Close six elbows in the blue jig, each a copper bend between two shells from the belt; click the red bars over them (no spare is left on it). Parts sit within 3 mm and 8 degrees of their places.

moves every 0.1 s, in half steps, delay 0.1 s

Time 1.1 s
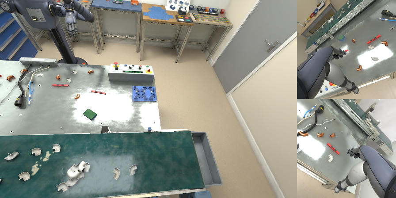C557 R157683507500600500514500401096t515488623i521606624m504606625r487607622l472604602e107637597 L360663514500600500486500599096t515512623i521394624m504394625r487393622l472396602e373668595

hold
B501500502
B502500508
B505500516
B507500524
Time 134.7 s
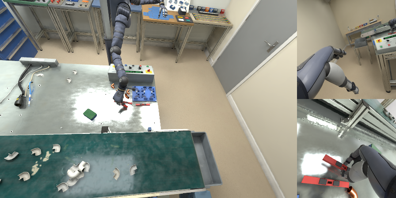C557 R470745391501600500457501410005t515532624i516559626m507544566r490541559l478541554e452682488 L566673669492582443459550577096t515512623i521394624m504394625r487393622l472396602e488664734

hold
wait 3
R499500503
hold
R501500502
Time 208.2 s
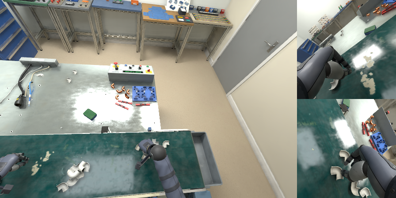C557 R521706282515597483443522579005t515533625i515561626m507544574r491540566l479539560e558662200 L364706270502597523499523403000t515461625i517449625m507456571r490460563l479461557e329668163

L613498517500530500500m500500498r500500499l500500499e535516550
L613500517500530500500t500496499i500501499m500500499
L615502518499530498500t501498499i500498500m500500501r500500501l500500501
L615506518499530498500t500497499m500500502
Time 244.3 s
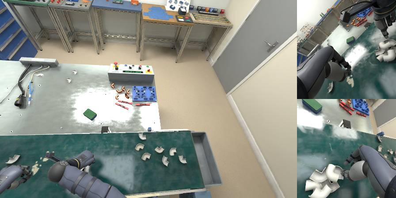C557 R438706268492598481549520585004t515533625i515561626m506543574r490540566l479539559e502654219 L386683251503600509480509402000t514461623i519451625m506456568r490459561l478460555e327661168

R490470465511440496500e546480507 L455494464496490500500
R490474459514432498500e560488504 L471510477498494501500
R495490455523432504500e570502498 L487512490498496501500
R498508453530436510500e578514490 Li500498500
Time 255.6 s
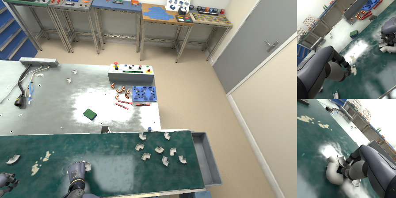C557 R426717260488597519455478587000t515537625i516557626m506543574r490540566l479539560e519686202 L378682244502600506488506401000t514461624i519451625m506456568r490459561l478460555e322655159

R500504500t500503500
Rt500505498i501494498m500500498r500500499l500500499
Rm500500497r500500497l500500498
R498504505t500507498i501494498m500500497l500500497
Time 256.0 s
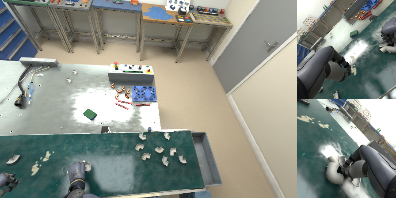C557 R426717260488597519455478587000t515540625i516553626m506543573r490540565l479539559e519686202 L378682244502600506488506401000t514461624i519451625m506456568r490459561l478460555e322655159

R496502512m500500497r500500497
R493502520m500500497r500501498l500501498e491488510
R490502528
R488500535
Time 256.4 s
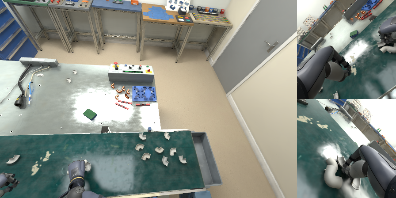C557 R425717263488597519455478587000t515540625i516553626m506544569r490541562l478540556e518685203 L378682244502600506488506401000t514461624i519451625m506456568r490459561l478460555e322655159

R489496537
R497476525
R513454510501504502500
R553450509501510502500
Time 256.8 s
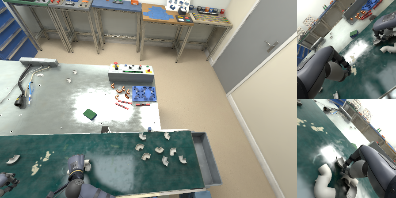C557 R424714269488597519456478587000t514541625i516553626m506543569r490541561l478540556e514682206 L378683245502600506488506401000t514461624i519450625m506456568r490459561l478460555e322655159

R592460515500516500500t502506498r500500499l501500499e567488501
R613476519500518500500e581490491
R620488519500518500500e581494482
R620496519499520498500e579494477
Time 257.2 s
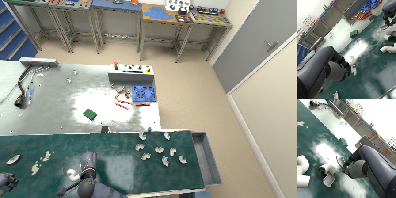C557 R444706273489597520467477591000t515541625i516553626m506543569r490541561l479540555e527679205 L378682244502600506488506401000t514461624i519450625m506456568r490459561l478460555e322655159

R620498519500520500500e576492474
R620500519500520500500
R620502519499518498500
R620502519500518500500
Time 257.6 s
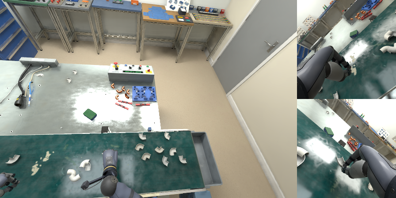C557 R471706277493597522481477595000t515541625i516553626m506543569r490541561l479540555e545678199 L378682244502600506488506401000t514461624i519450625m506456568r490459561l478460555e322655159

R620502520500520500500
R619500521500520500500e557476471
R618500519498520501500
R620500520499520498500
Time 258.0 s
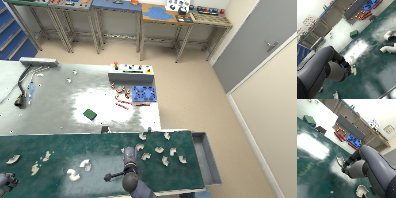C557 R498706282496597522495477597000t515541625i516553626m506543569r490541561l479540555e558674192 L378682244502600506488506401000t514461624i519450625m506456568r490459561l478460555e322655159

R620502519499518498500
R620500519500518500500
R620500520500520500500
R620500520500520500500e530474479
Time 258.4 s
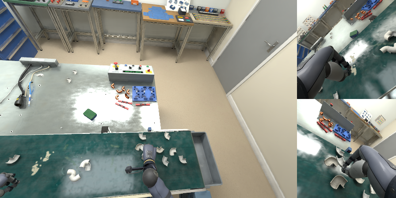C557 R525707286499598522509478597000t515541625i516553626m506543569r490541561l479540555e568670185 L378682244502600506488506401000t514461624i519450625m506456568r490459561l478460555e322655159

R620500519500520500500e527474482
R620500519501520497500e521480487
R620502519501520497500
R619506521500520500500
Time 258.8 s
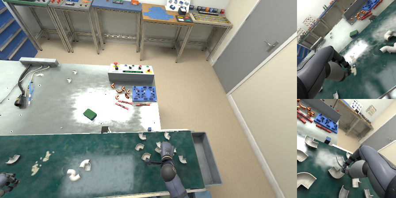C557 R552707290503598522524478595000t515541625i516553626m506543569r490541561l479540555e574665181 L378683244502600506488506401000t514461624i519450625m506456568r490459561l478460555e322655159

R616510520500518500500
R604518516500516500500
R588522514502516499500
R560518510501512497500
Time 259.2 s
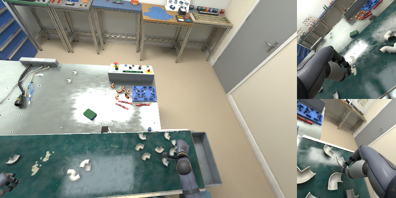C557 R576710295505598521536479591000t515541625i516553626m506543569r490541561l479540555e574663182 L378682244502600506488506401000t514461624i519450625m506456568r490459561l478460555e322655159

R535512505499506498500
R514506503
hold
hold
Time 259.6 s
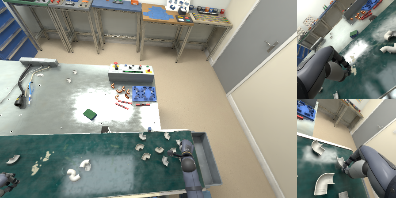C557 R583712296507598521540478589000t515541625i516553626m506543569r490541561l479540555e573664184 L378682244502600506488506401000t514461624i519450625m506456568r490459561l478460555e322655159

hold
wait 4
R499512498
R499524498
R498520501
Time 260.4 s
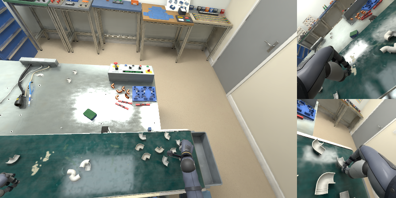C557 R583714296507598521540478589000t515541625i516553626m506543569r490541561l479540555e573664184 L378682244502600506488506401000t514461624i519450625m506456568r490459561l478460555e322655159

R500512500t502505499i501496499
R500506500t500502500i500499500
R500504500t500499500i500501500
Rt500498500i500502500
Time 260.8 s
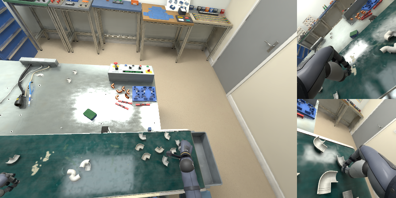C557 R583717296507598521540478589000t515540625i516554626m506543569r490541561l479540555e572665184 L378682244502600506488506401000t514461624i519450625m506456568r490459561l478460555e322655159

R499496498t500497499i499503499
R495476498500498500500t500497500i499506500
R485454495498492501500t500494499i499508499m500500503r500500502l500500502 Li499499500
R450446488494476502500t500496500i499506500m500500502l500499503e523470487
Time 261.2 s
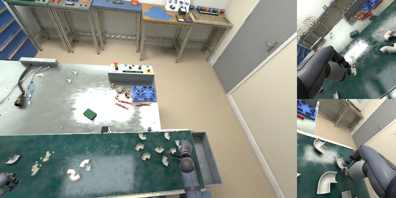C557 R582713296507598520539478590000t515536625i516557626m506543569r490541561l479540555e572665183 L378682245502600506488506401000t514461624i519450625m506456568r490459561l478460555e322655159

R412450479493462503500m500500502r500500502l500499504e524470484 Li500499500
R391466475490456502500i500501500m500500502r500500502
R381484472489452500500r500500502
R377494474489452500500m500500502r500500502
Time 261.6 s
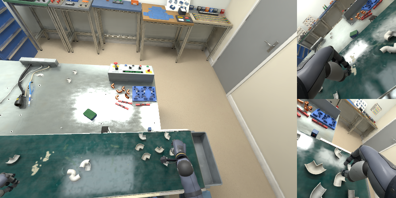C557 R562704291501599516512484598004t515533625i516561625m507543572r490541564l479539559e577660181 L378682244502600506488506401000t514461624i518450625m506456568r490459561l478460555e322655159

R377498472489452500500m500500502
R377498472489452500500r500499501
R377498472488454498500
R377500472490454496500
